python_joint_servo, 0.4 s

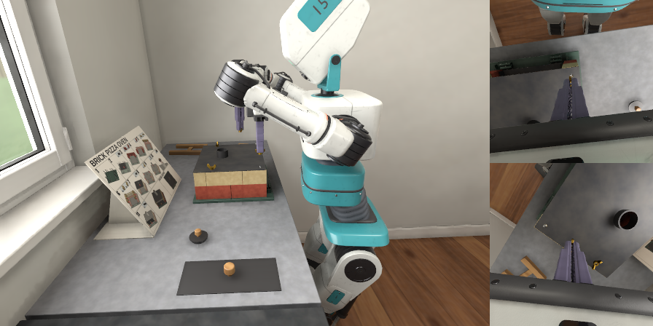R joints 115 56 -89 108 -70 106 -73, 403 -261 222, 1 0 -100, 78 62 1, 3. L joints 120 11 -87 109 120 -88 108, 291 -20 204, 0 0 -100, -17 99 0, 3. Torso joints 355. Base. Camera 211 901 521, 14 -92 -37, -99 -14 -3
right.servo_j([2.009, 0.977, -1.548, 1.890, -1.217, 1.844, -1.280])
right.gripper.move(0.003)
left.servo_j([2.086, 0.186, -1.526, 1.899, 2.097, -1.541, 1.887])
left.gripper.move(0.003)
torso.move(0.355)
base.move(0.000, 0.000, 0.000)

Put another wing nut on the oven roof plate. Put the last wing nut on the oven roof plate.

right.servo_j([1.978, 1.167, -1.463, 2.102, -1.170, 1.895, -1.715])
right.gripper.move(0.000)
left.servo_j([2.087, 0.186, -1.526, 1.899, 2.097, -1.541, 1.887])
left.gripper.move(0.000)
